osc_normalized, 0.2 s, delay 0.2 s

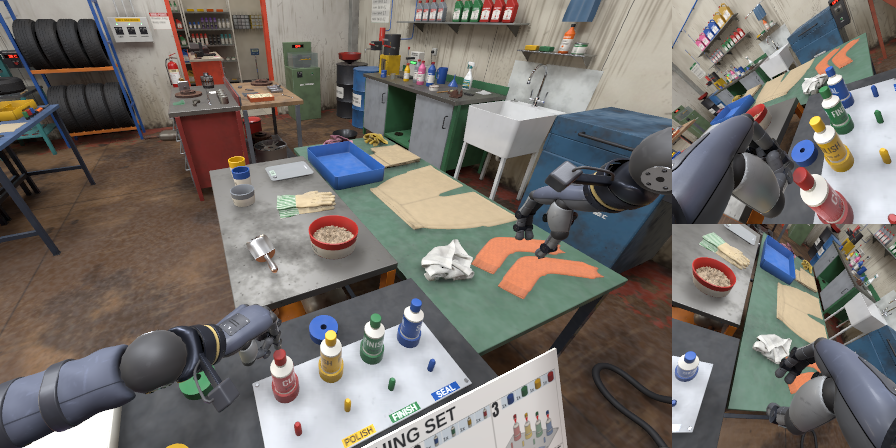R 537 -343 1221, 1 0 -100, 100 4 1, 32, tips 15 23 124, 24 71 126, 6 71 125, -10 41 66, -22 40 59. L 461 115 1031, 21 -25 -94, -79 53 -32, 0, tips 22 -45 82, 17 -49 125, 6 -44 75, -10 -40 68, -22 -39 61. Base. Head 0 35. Camera 138 0 1539, 82 0 -57, 0 -100 0

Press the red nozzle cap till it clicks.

[0.000, 0.000, 0.000, 0.000, 0.000, 0.000, 0.32, 0.000, 0.000, 0.000, 0.000, 0.000, 0.000, 0.000, 0.000, 0.000, 0.000, 0.000, 0.000, 0.000, 0.000, 0.000, 0.001, -0.001, -0.039, -0.014, 0.000, -0.014, 1.00, 0.000, 0.000, 0.000, 0.000, 0.000, 0.000, 0.000, 0.000, 0.000, 0.000, 0.000, 0.000, 0.000, 0.000, 0.000, 0.000, 0.000, 0.000, 0.000, 0.000]
